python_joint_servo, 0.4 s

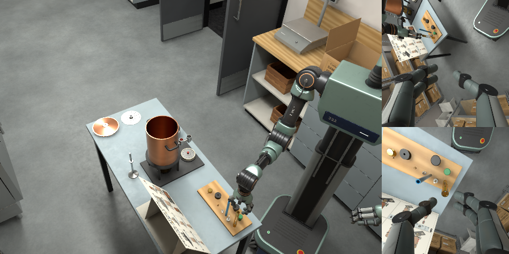R joints 20 1 80 1 -99 -100, 525 -241 977, 0 0 -100, -17 99 0, 31, tips 0 -25 145, 12 24 147, -12 24 147. L joints 5 37 131 69 -97 -23, 418 194 1208, 22 -53 -82, -42 70 -57, 28, tips 0 23 145, 12 -22 147, -12 -22 146. Torso joints 932. Base. Camera 1316 12 2363, -56 -40 -73, -60 80 3
right.servo_j([0.346, 0.009, 1.390, 0.010, -1.735, -1.740])
right.gripper.move(0.031)
right.move_thumb(0.000, -0.025, 0.145)
right.move_index(0.012, 0.024, 0.147)
right.move_middle(-0.012, 0.024, 0.147)
left.servo_j([0.091, 0.645, 2.293, 1.206, -1.693, -0.398])
left.gripper.move(0.028)
left.move_thumb(0.000, 0.023, 0.145)
left.move_index(0.012, -0.022, 0.147)
left.move_middle(-0.012, -0.022, 0.146)
torso.move(0.932)
base.move(0.000, 0.000, 0.000)

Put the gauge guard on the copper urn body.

right.servo_j([0.345, 0.014, 1.387, 0.015, -1.731, -1.741])
left.servo_j([0.091, 0.646, 2.293, 1.206, -1.692, -0.398])
left.gripper.move(0.029)
left.move_thumb(0.000, 0.024, 0.145)
